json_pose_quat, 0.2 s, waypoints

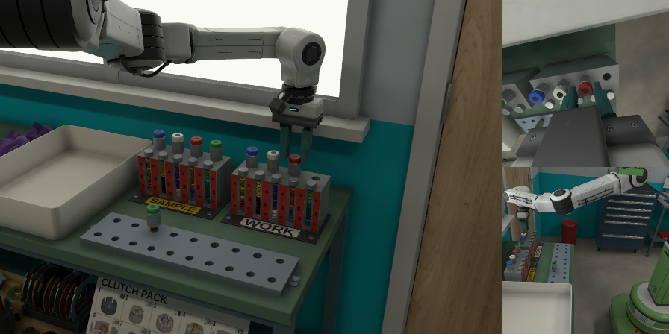R 900 -123 951, 0 0 -100, -1 -100 0, 33. Base. Camera -131 -412 1434, 84 32 -44, 36 -93 2
{"arm": {"position": [0.900, -0.123, 0.951], "rotation": [0.001, 1.000, -0.005, -0.001], "gripper": 0.033}, "base": [0.000, 0.000, 0.000]}

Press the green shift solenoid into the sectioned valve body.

{"arm": {"position": [0.895, -0.116, 0.993], "rotation": [0.001, 1.000, -0.004, 0.000]}}
